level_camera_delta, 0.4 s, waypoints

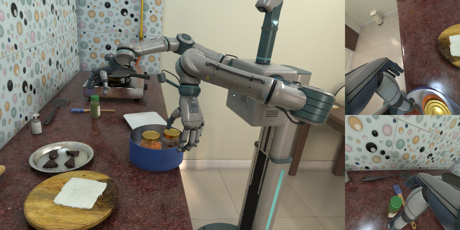R -324 365 1157, -20 94 -27, -82 -1 57, 93, tips 15 -10 122, 21 103 119, 4 105 123, -13 105 119, -28 102 98. L 35 359 712, -33 90 29, -44 -42 79, 74, tips 15 -3 122, 21 -92 122, 4 -92 123, -13 -92 119, -28 -93 103. Camera 501, 3 37 93, 100 -7 0

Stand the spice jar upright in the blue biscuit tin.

R496521497500501500483t500512500i500489503m500487500r500488500l500492504 L500500500500500500501t500500500i500499500m500499500r500500500l500500500
